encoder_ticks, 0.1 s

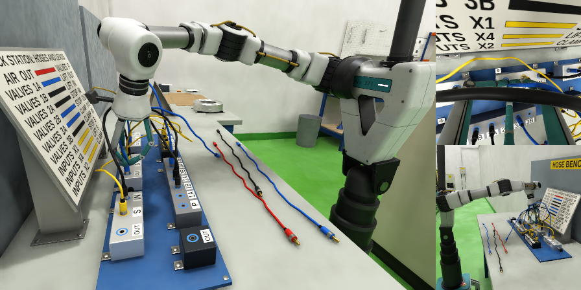R joints 110 11 -112 51 -85 88 -18, 730 -84 83, 14 -27 -95, -58 -80 14, 2, tips 0 -8 196, 6 4 198, -5 6 198. Torso joints 277. Base. Camera 682 523 354, -29 -89 -35, -96 29 6
3300,2169,779,2625,1086,3046,1843,2,0,-8,196,6,4,198,-5,6,198,277,0,0,2048

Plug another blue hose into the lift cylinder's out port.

3305,2157,766,2625,1072,3057,1850,28,0,6,190,-14,-9,186,14,-8,186,276,0,0,2048
